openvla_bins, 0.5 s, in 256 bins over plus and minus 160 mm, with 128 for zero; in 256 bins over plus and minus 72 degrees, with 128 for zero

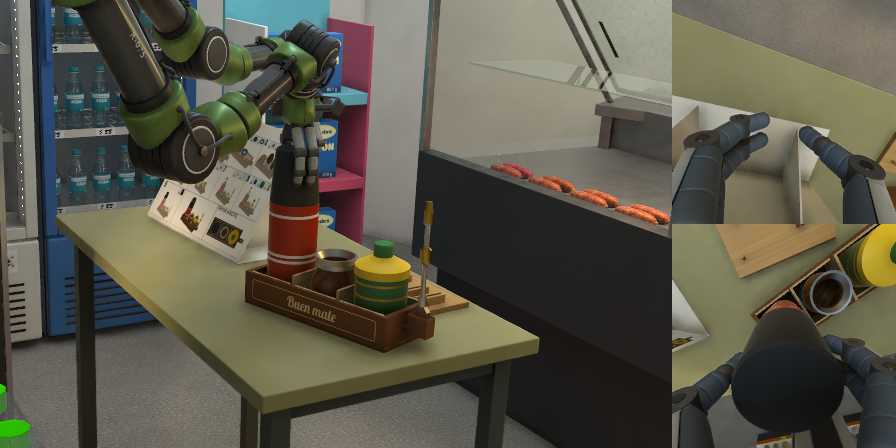R -71 -93 1820, -3 96 27, 33 27 -90, 72, tips 0 -43 144, 12 45 146, -12 46 145. L -74 -148 2273, -5 96 28, 70 23 -68, 29, tips 0 24 146, 12 -22 146, -12 -23 147. Base. Camera 666, 5 -96 -28

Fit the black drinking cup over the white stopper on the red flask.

127 129 126 128 128 128 115 128 128 128 128 128 128 128 128 128 127 128 127 128 128 128 60 128 128 128 128 128 128 128 128 128 128 128 128
